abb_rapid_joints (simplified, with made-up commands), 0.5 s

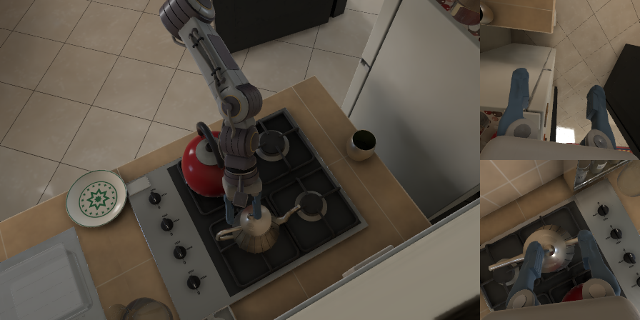R joints 124 52 17 56 41 -10 140, 466 -628 215, 37 -46 -81, -66 -74 12, 43. L joints 152 1 69 81 71 -68 49, 317 -1 430, -5 -13 -99, -82 57 -3, 72. Torso joints 706. Base. Camera 614 -814 993, -27 33 -90, 81 58 -2
T_ROB_R: MoveAbsJ [124.1,52.0,17.4,55.6,40.8,-10.4,139.7], v10, fine, tool0;
T_ROB_R: g_MoveTo 43.1;
T_ROB_L: MoveAbsJ [152.3,1.0,68.6,81.4,71.2,-68.3,49.3], v10, fine, tool0;
T_ROB_L: g_MoveTo 72.0;
Set_torso [706.1];
Set_base [0.0,0.0,0.0];

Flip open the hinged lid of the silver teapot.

T_ROB_R: MoveAbsJ [124.8,52.4,16.9,55.3,41.0,-10.7,139.1], v20, fine, tool0;
T_ROB_R: g_MoveTo 43.0;
